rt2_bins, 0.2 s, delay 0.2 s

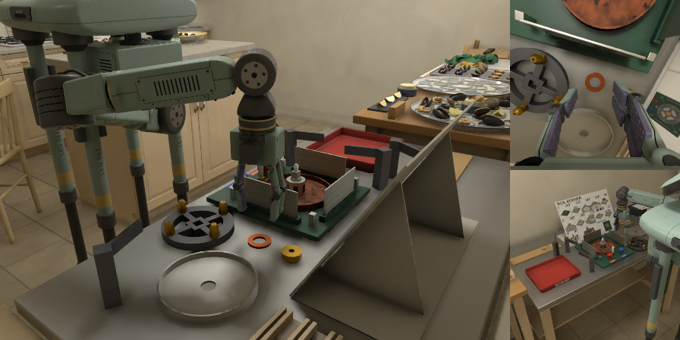R 683 -131 82, 0 0 -100, 95 32 0, 56. Base. Camera 1114 -643 445, -60 70 -40, 76 64 -2

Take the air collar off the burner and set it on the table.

0 120 164 132 128 128 155 136 128 128 128
